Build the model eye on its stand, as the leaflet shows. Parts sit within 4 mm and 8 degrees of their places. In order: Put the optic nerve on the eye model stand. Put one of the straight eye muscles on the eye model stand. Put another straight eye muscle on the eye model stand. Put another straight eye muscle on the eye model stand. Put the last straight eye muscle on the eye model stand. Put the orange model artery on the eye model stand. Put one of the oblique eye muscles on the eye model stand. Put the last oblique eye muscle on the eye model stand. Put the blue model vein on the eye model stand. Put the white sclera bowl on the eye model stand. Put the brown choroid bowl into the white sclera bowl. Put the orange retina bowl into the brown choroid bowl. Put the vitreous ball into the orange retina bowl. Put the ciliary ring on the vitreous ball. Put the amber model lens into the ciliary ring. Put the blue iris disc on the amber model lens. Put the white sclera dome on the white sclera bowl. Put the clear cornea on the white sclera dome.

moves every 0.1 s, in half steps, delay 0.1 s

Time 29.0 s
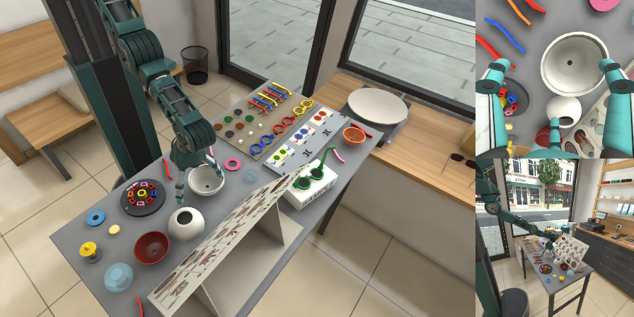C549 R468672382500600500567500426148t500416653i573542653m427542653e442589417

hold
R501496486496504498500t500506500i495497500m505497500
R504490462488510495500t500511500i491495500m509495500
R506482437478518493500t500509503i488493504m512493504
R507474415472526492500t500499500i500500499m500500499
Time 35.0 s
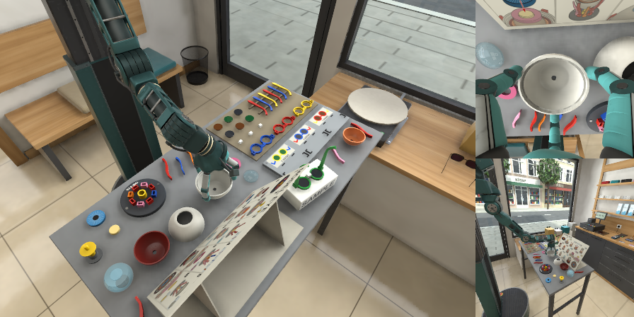C549 R486675380500600500404500471107t500436653i553530652m448530652e432604426

R518508484
R509508492
R503506497
R500504500
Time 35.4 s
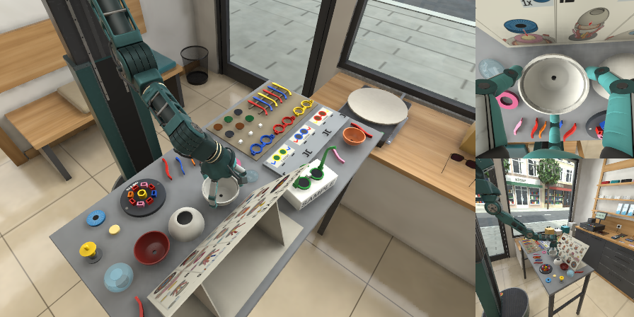C549 R489677376500600500404500471107t500436653i553530652m448530652e435599422

R498504501
hold
hold
R500500500
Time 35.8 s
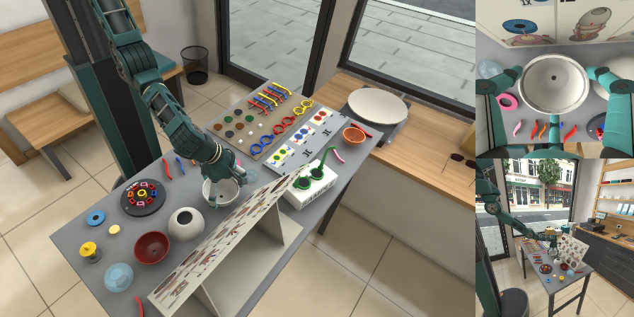C549 R489677377500600500404500471107t500436653i553530652m448530652e435600422

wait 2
Rt500508500i488493500m512493500
R500498500t500503500i496498500m504498500
Rt500499500i501500500m499500500
R500496500t500499500i501501500m499501500
R500496500t500498500i501501500m499501500
R500494500t500498500i502501500m498501500
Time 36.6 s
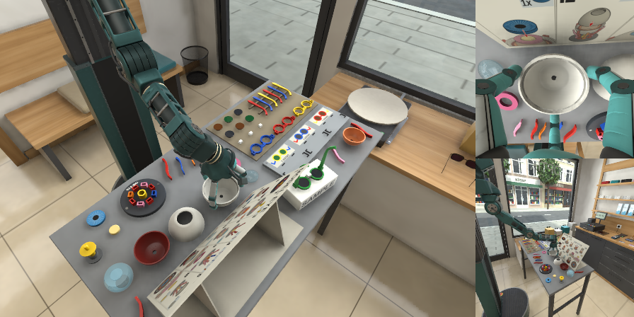C549 R489677376500600500404500471112t500433653i555532652m446531652e435600422

R500492500t500495500i505503500m495503500
R500492500t500495500i507504500m493504500
hold
hold
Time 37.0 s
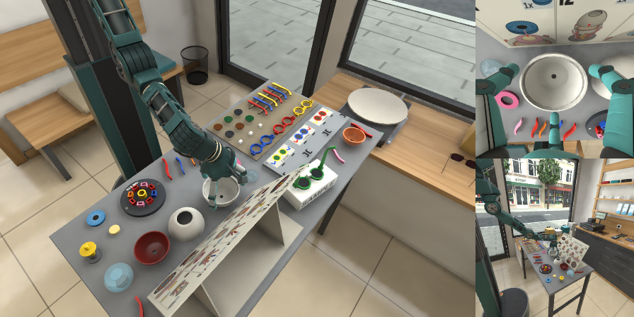C549 R489675376500600500404500471125t500429653i561535652m439535653e434600422

hold
hold
R500488500t500506500i497499500m502499500
R499474498500498500500t500511500i493496500m507496500
R489464493498488501500t500513500i489494500m510494500
